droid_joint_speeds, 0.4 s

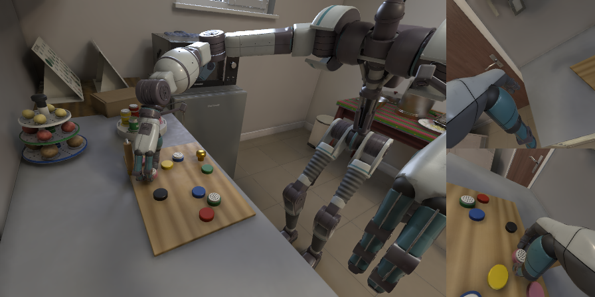R joints 101 51 -91 84 93 -41 -17, 831 -249 851, 0 0 -100, 70 71 0, 38, tips 21 29 153, 30 88 154, 6 88 154. L joints 82 60 -42 115 56 -86 42, 721 318 1079, 0 0 -100, -100 0 0, 119, tips 22 14 152, 30 -130 154, 6 -130 154. Torso joints 454. Base. Camera 1030 312 1311, -56 -63 -53, -78 61 10

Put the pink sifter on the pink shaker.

[0.07, 0.03, -0.04, 0.05, 0.01, -0.01, 0.05, 0.69, 0.000, 0.000, 0.000, 0.000, 0.000, 0.000, 0.000, 0.000, 0.000, 0.00, 0.00, 0.00, 0.00, 0.00, 0.00, 0.00, 0.00, 0.000, 0.000, 0.000, 0.000, 0.000, 0.000, 0.000, 0.000, 0.000, 0.002, 0.000, 0.000, 0.000]
